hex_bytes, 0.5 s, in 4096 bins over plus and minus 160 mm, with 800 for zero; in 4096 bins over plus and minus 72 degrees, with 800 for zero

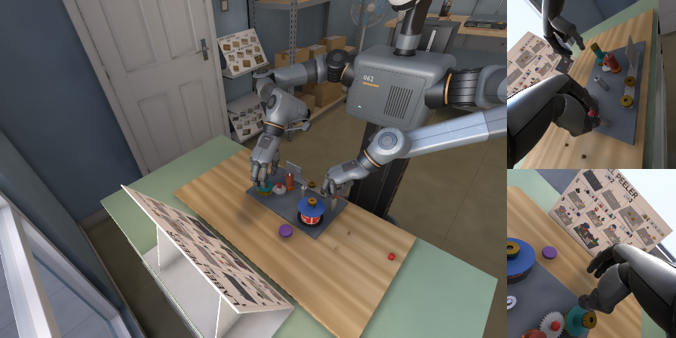R 11 526 591, 0 100 1, -59 0 -81, 45, tips 17 16 123, 26 77 124, 6 78 124, -13 40 66. L 217 568 552, -3 100 -1, 100 3 -3, 6, tips 17 -35 123, 24 -57 125, 6 -57 124, -14 -43 56. Base. Camera 662, -4 64 77, 100 6 0

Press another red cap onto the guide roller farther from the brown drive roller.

8008008008008008008768008008008008008008008008008008008008067FD7A9800800800FFF8017CA7DF7FF81C7F580080D7FF800800800800800800
